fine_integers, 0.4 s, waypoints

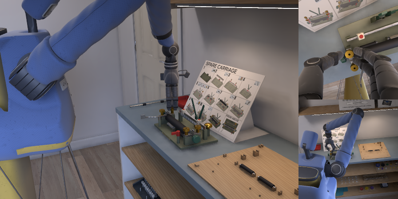R 635 -3 99, 0 1 -100, -19 -98 -1, 25, tips 0 -25 176, 15 23 178, -15 23 178. Base. Camera 323 -1454 597, 13 94 -30, 99 -15 -5
63530,-329,9948,-31182,3040,-42,2504,0,-2458,17626,1517,2303,17783,-1517,2290,17773,0,0,0

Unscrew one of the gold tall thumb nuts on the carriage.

63743,-472,9856,-27472,15061,-31,2528,0,-2471,17622,1517,2253,17771,-1517,2253,17851,1,0,1
